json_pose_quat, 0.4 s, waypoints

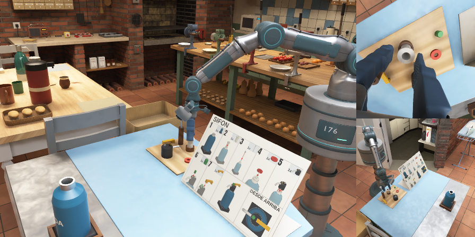R 453 -575 885, 13 6 -99, 90 40 14, 47. Base. Camera 1507 -29 1496, -79 -46 -40, -51 86 3
{"arm": {"position": [0.453, -0.575, 0.885], "rotation": [0.037, 0.543, 0.837, 0.060], "gripper": 0.047}, "base": [0.000, 0.000, 0.000]}

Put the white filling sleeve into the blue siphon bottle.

{"arm": {"position": [0.451, -0.575, 0.876], "rotation": [0.040, 0.543, 0.837, 0.058], "gripper": 0.029}}
